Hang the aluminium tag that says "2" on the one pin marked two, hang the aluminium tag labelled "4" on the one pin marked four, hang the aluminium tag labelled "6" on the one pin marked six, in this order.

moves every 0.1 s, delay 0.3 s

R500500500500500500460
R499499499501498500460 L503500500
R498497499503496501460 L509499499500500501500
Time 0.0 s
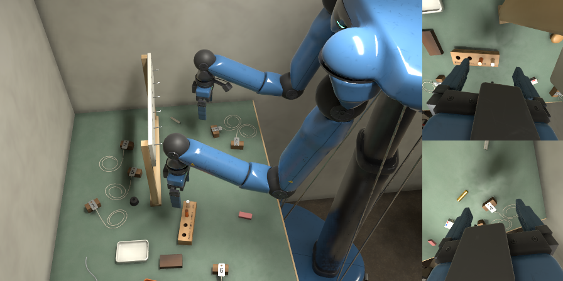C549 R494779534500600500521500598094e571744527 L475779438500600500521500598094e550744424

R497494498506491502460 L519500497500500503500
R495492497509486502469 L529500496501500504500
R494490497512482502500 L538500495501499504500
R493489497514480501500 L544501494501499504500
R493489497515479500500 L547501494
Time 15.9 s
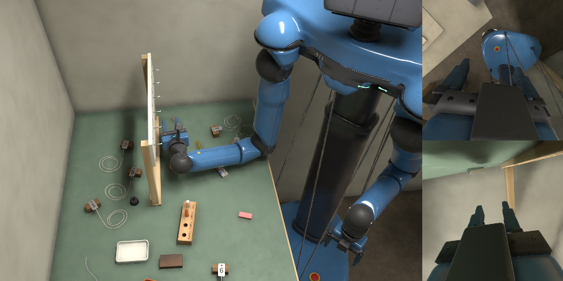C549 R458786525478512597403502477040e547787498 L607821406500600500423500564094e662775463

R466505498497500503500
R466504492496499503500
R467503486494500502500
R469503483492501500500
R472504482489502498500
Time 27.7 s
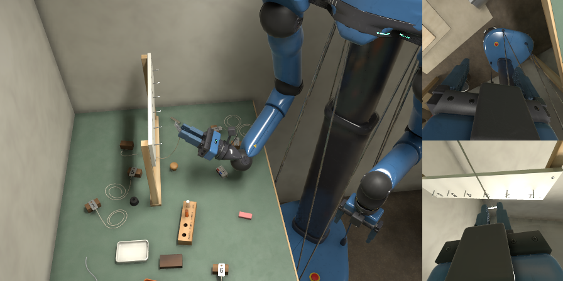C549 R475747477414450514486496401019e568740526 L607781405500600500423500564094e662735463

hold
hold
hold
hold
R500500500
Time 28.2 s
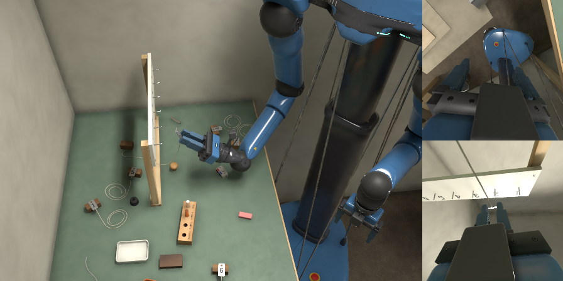C549 R476747472416446503497500400019e569740525 L607781405500600500423500564094e662735463

hold
hold
hold
hold
hold
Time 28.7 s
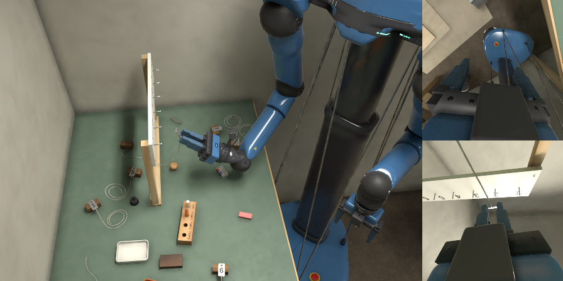C549 R476747472416446503496500400019e569740525 L607781405500600500423500564094e662735463

hold
hold
R498498500
R495495500
R491491499
R487488498
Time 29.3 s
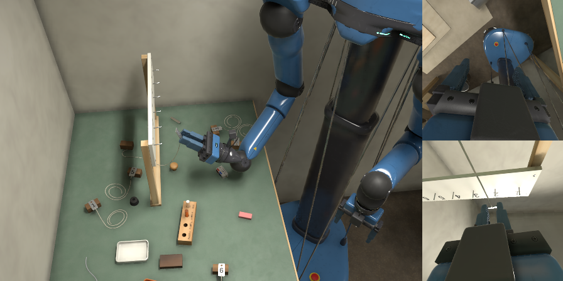C549 R475747472416446503496500400019e569740525 L607781405500600500423500564094e662735463

R485489499
R485491499
R487495499
R489498499
R491500499
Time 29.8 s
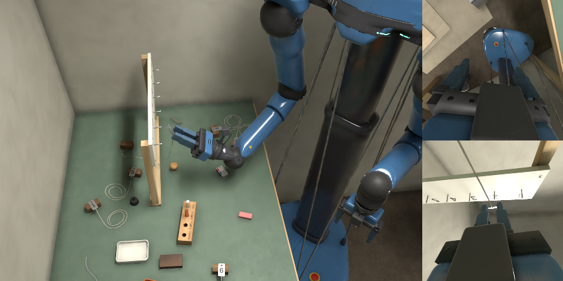C549 R469742472416446503496500400019e570741521 L607781405500600500423500564094e662735463

R492501499
R492501499
R492501499
R493501499
R495501499
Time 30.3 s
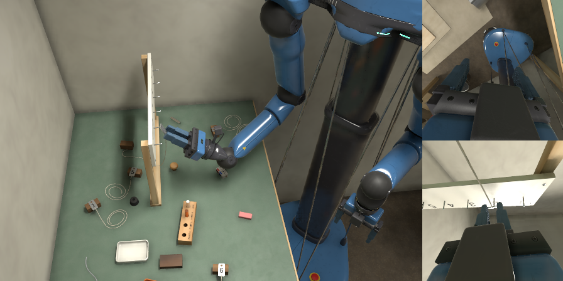C549 R463742471416446503496500400019e569742517 L607781405500600500423500564094e662735463

hold
hold
hold
R500500500500500500521
hold
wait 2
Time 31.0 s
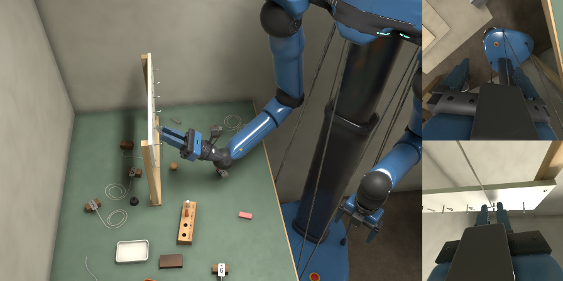C549 R461742471416446503496500400019e568743515 L607781405500600500423500564094e662735463

hold
hold
hold
hold
R506499500
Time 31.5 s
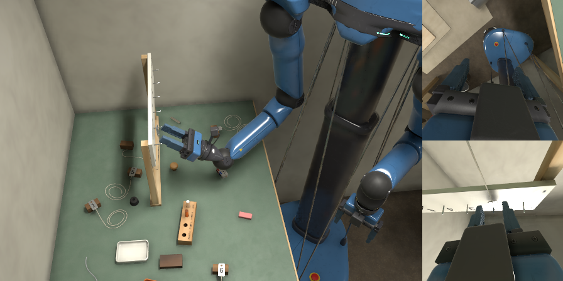C549 R461742471416446503496500400040e568743515 L607781405500600500423500564094e662735463

R514500501499500499500
R523504503494498496500
R527507505490496492500
R521511505486495489500
R512513504484495486500
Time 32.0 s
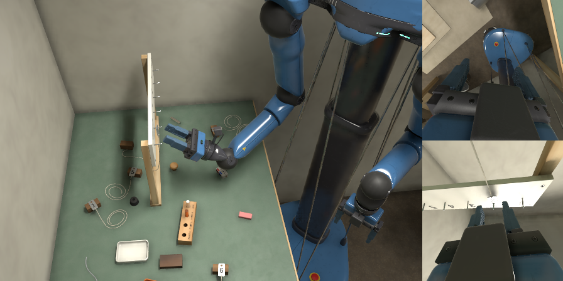C549 R465743471415447504497498400040e569742517 L607781405500600500423500564094e662735463

R506514503483496485500
R504515502482497485500
R504514502482497485500
R504512502482498485500
R505512503482500486500
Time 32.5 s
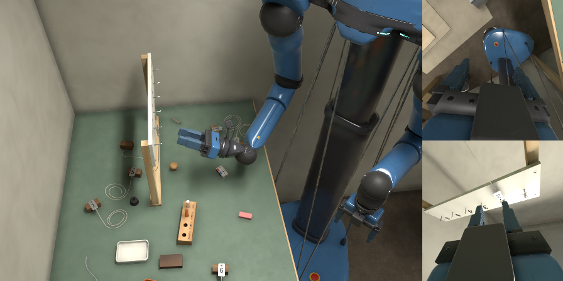C549 R473749473405471508501469405040e568738532 L607781406500600500423500564094e662735463

R506512503482501486500
R506511502482502486500
R506511502482503486500
R507512502482504486500
R508512501482504486500
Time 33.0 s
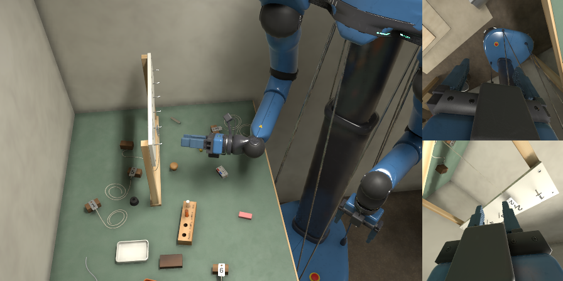C549 R476756474401502512489439422040e565736539 L607781406500600500423500564094e662735463

R510511501482505486500
R511511501483507485500
R511511501483507486500
R512511501483508486500
R513511501484509486500
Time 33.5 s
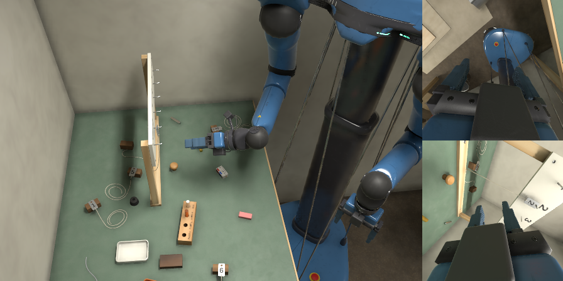C549 R481763475407533514465422449040e563735542 L607781405500600500423500564094e662735463

R514510500485509486500
R515510500485510486500
R516510501486511485500
R517509501487512485500
R518509500487513486500
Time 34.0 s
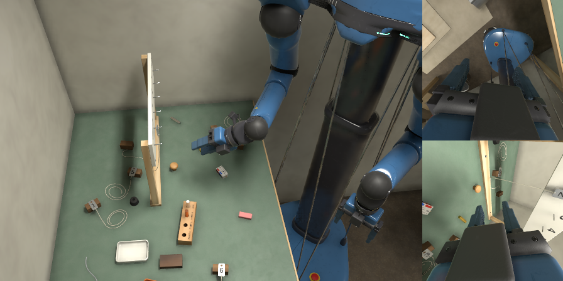C549 R488769475422561513438424482040e565734541 L607781405500600500423500564094e662735463

R520509500488513486500
R521509501489513485500
R522508501489513485500
R523507500490513485500
R524507500491513484500
